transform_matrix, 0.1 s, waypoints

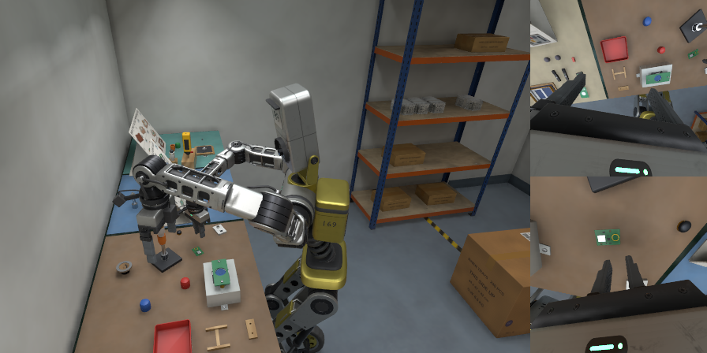R 445 -21 73, -3 -5 -100, 83 -55 0, 25. L 364 416 397, 0 0 -100, 0 -100 0, 110. Base. Camera -14 1056 991, 15 -86 -49, -98 -18 2
right matrix: 0.550 0.834 -0.034 0.445 0.833 -0.551 -0.046 -0.021 -0.057 -0.003 -0.998 0.073; gripper: 0.025
left matrix: 1.000 0.001 0.001 0.364 0.001 -1.000 0.001 0.416 0.001 -0.001 -1.000 0.397; gripper: 0.110
base: 0.000 0.000 0.000

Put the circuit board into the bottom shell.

right matrix: 0.674 0.739 -0.009 0.439 0.739 -0.674 -0.003 0.016 -0.008 -0.004 -1.000 0.048
left matrix: 1.000 0.001 0.001 0.364 0.001 -1.000 0.000 0.416 0.001 0.000 -1.000 0.397
